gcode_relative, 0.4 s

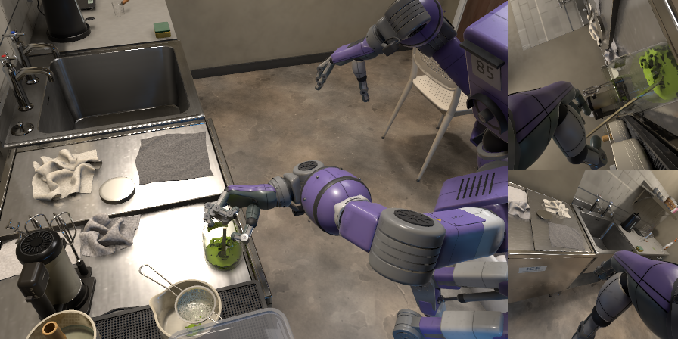R 483 36 263, 0 0 -100, 100 0 0, 96, tips 15 -12 123, 21 106 124, 4 106 125, -13 107 122. L 560 467 137, 4 97 -24, -99 0 -13, 25, tips 17 -19 106, 17 -75 108, 6 -43 74, -10 -40 66. Camera 233 894 787, 37 -65 -67, -87 -50 0

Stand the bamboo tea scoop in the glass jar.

T2 G91 G1 X-0.3 Y-2.5 Z0.5 A0.0 B0.0 C0.0 S24.9
